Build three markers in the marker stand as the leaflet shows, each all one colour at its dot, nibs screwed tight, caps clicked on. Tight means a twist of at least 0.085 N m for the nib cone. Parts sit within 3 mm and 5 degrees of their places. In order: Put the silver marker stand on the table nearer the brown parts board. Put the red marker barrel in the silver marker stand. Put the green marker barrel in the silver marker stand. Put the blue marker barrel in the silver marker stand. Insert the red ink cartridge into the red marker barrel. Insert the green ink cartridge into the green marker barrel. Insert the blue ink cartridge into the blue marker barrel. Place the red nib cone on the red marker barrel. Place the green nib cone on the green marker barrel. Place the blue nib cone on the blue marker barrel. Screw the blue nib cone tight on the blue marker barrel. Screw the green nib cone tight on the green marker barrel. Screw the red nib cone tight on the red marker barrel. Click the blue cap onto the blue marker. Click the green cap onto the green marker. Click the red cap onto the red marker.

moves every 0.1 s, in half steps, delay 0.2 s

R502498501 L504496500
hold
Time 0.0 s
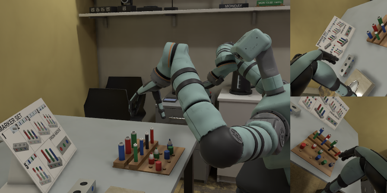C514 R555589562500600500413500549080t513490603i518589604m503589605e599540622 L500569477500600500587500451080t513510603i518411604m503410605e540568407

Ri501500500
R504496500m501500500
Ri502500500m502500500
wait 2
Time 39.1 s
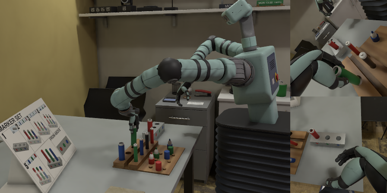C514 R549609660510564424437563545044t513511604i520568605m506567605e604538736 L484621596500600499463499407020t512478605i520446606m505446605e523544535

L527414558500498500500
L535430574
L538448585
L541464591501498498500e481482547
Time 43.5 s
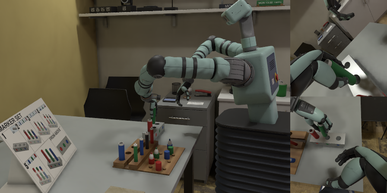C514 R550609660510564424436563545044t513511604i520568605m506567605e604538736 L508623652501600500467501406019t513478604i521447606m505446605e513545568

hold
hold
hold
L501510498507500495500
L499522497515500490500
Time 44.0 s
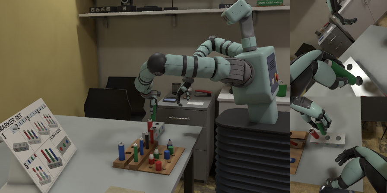C514 R550609660510564424437563545044t513511604i520568605m506567605e604538736 L508620652501600500467501406019t513478604i521447606m505446605e514544568

L499526497515500490500
L501522498512500491500
L504512497
hold
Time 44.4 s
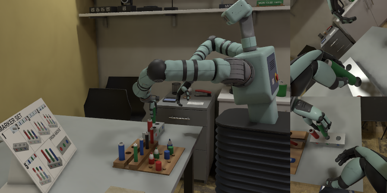C514 R550609660510564424436563545044t513511604i520568605m506567605e604538736 L508625652507599508468510406019t513478604i521447606m505446605e513552565

hold
hold
hold
L502504501
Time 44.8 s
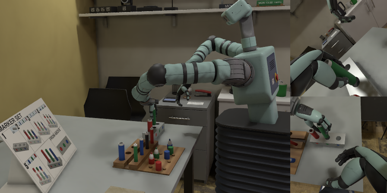C514 R550609660510564424436563545044t513511604i520568605m506567605e604538736 L508627652510599511468513406019t513478604i521447606m505446605e513555563

L502512501
L503510499
L503504499
L503504499
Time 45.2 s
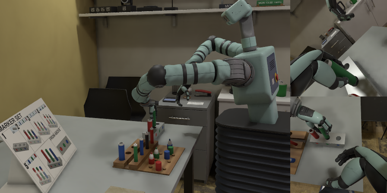C514 R550609660510564424437563545044t513511604i520568605m506567605e604538736 L508629652510599511468514406019t513478604i521447606m505446605e513556564

L503510499
L503520499
L501528498
L500528500
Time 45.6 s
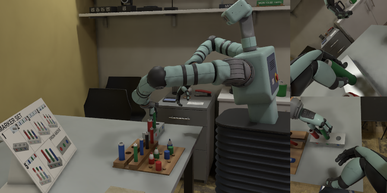C514 R550609660510564424436563545044t513511604i520568605m506567605e604538736 L508632652510599511468513406019t513478604i521447606m505446605e513559565

L503526499
L503514499
hold
hold
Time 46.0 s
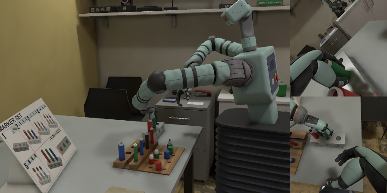C514 R550609660510564424436563545044t513511604i520568605m506567605e604538736 L508638652510599511468514406019t513478604i521447606m505446605e513563566

L503494499t500494499i499505498m500503499
Lt500498500i500502500m500501500
Lt500501500i500499500m500499500
L503494499t500501500i500498500m500498500
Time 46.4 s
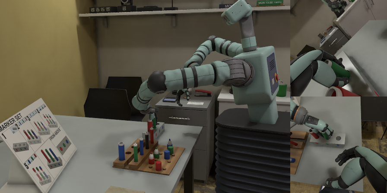C514 R550609660510564424436563545044t513511604i520568605m506567605e604538736 L508638652510599511468514406020t512479605i521447606m505446605e513563566

L503480499t500502500i500498500m500498500
L502464501t500502500i500497500m500497500
L502454501t500505500i500493500m500495500
L502450496t500506500i499490500m500492500
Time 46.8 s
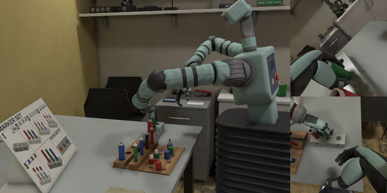C514 R549609660510564424436563545044t513511604i520568605m506567605e604538736 L508634652510599511468513406024t512481605i521445606m505443605e513560565

L494438481497500501500t500504500
L487430461496500503500i499495499
L478436440496502503500
L471448423496502503500
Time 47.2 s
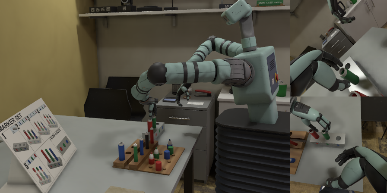C514 R550609660510564424436563545044t513511604i520568605m506567605e604538736 L506621648508599510468512406037t512486605i520435606m505436605e514550560

L467462414496502503500
L466470408
L464476407497502501500
L465482406496502503500i500501500
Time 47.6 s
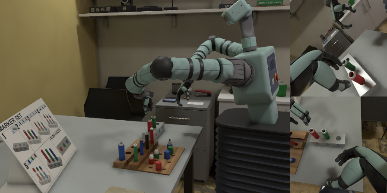C514 R550609660510564424436563545044t513511604i520568605m506567605e604538736 L499612630506599508467510406038t512486605i520435605m505435605e518545545

L465486406
L465488406496500503500
L465492406495502502500
L464494407e511494479
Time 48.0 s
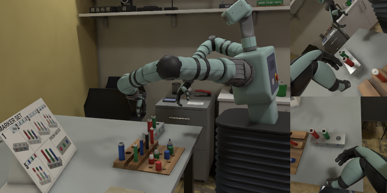C514 R550609660510564424436563545044t513511604i520568605m506567605e604538736 L491610611505600507466508406038t512486605i520435605m505435605e522543537

L464498407496502503500e511496483
L465500406e509498487
L465504406496500503500e502506492
L464508407495500504500
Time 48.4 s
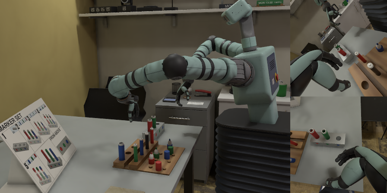C514 R549609660510564424437563545044t513511604i520568605m506567605e604538736 L482609588504600504464505407038t512486605i520436605m505435605e527542529

L466516408494502503500
L469522415495502502500
L476532435495502504500
L485534457495500504500
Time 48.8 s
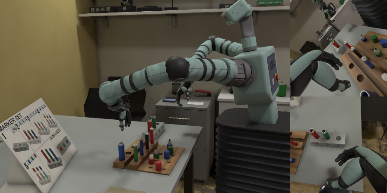C514 R549609660510564424436563545044t513511604i520568605m506567605e604538736 L474613568502600502464503407038t512486605i520436605m505435605e527545528

L495520479496500503500
hold
hold
L502496501
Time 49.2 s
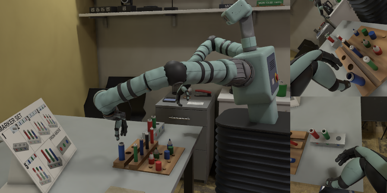C514 R549609660510564424437563545044t513511604i520568605m506567605e604538736 L471618562500600500463500407038t512486605i520436605m505435605e526548529

hold
hold
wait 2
L505494503
hold
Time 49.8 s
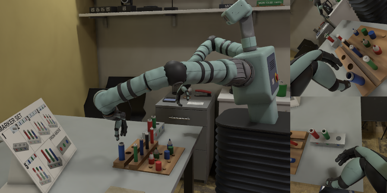C514 R549609660510564424437563545044t513511604i520568605m506567605e604538736 L471618562500600500463500407038t512486605i520436605m505435605e526548529

hold
hold
L504524502
L503552504
L503560504
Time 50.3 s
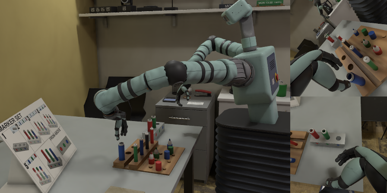C514 R550609660510564424436563545044t513511604i520568605m506567605e604538736 L471619562500600500463500407038t512486605i520436605m505435605e526549530

L502554501
L504530500
hold
hold
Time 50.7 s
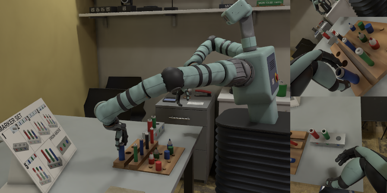C514 R549609660510564424437563545044t513511604i520568605m506567605e604538736 L471632562501600500463500407038t512486605i520436605m505435605e524555532

hold
Lt500497500i500502500m500503500
Lt500495500i500504500m500505500
Lt500495500
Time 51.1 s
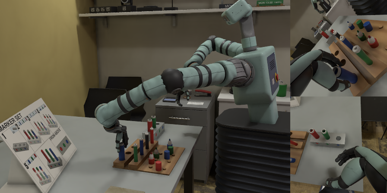C514 R550609660510564424436563545044t513511604i520568605m506567605e604538736 L471632562500600500463500407038t512486605i520436605m505435605e524555532

Lt500495500i500504500m500505500
Lt500495500i500504500m500505500
Lt500495500i500504500m500505500
Lt500495500i500504500m500505500
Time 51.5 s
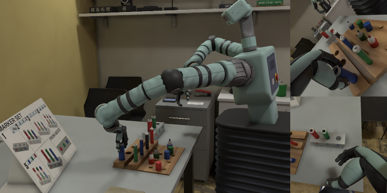C514 R549609660510564424437563545044t513511604i520568605m506567605e604538736 L471632562500600500463500407027t512481605i520440605m505441605e524555532

Lt501500500i500504500m500501500
hold
Lt500495499i500500499m500502499
Lt500490498i500501500m500504499
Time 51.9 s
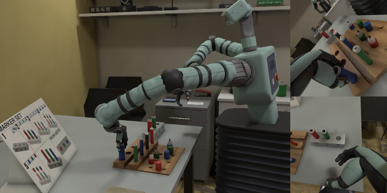C514 R549609660510564424437563545044t513511604i520568605m506567605e604538736 L471632562500600500463500407022t513479605i520444605m505444606e524555532

Lt500492498i500499500m500503499
Lt500494499i500501500
Lt500496499i500502499
Li500503499m500504499
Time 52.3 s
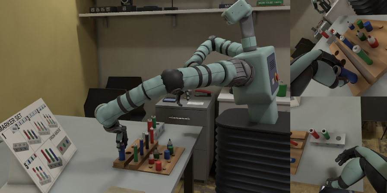C514 R549609660510564424437563545044t513511604i520568605m506567605e604538736 L471632562500600500463500407020t513477605i520443605m505444605e524555532

L502492501t500495499
L502482501
L504472500
L504464500
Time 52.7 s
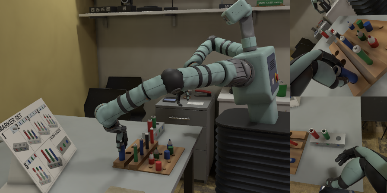C514 R549609660510564424437563545044t513511604i520568605m506567605e604538736 L471631562500600500463500407020t513477605i520444605m505445606e524554532

L504456502t500494499i499502500
L506438510
L510418519
L518410535t500493498
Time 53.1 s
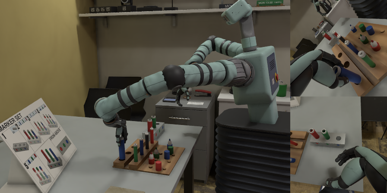C514 R549609660510564424437563545044t513511604i520568605m506567605e604538736 L471623563500600500463500407020t513477605i520443605m505445606e526549529

L524414552i500503499m500504498
L530426566
L533436577500498500500
L534446584e498474512
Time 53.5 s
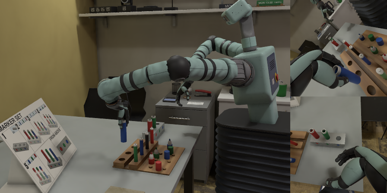C514 R550609660510564424436563545044t513511604i520568605m506567605e604538736 L475605572499600500463499407020t513477604i520444605m505445605e530540526

L536454588e492478519
L540464590501500498500
L541472593
L540478595501498498500
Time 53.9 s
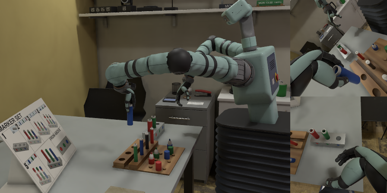C514 R549609660510564424437563545044t513511604i520568605m506567605e604538736 L482594591499600499464499407020t513477604i520444605m505445605e529536529

L541484595
L541490595
L541494595
L541502595
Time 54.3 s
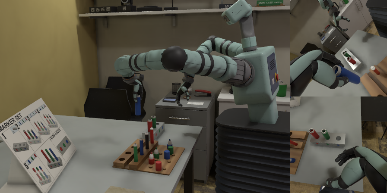C514 R549609660510564424437563545044t513511604i520568605m506567605e604538736 L491591612500600499465499406020t513477604i520444605m505445605e524535537

L541508595502498501500
L540512595
L538518594e476504573
L539528592e479506575
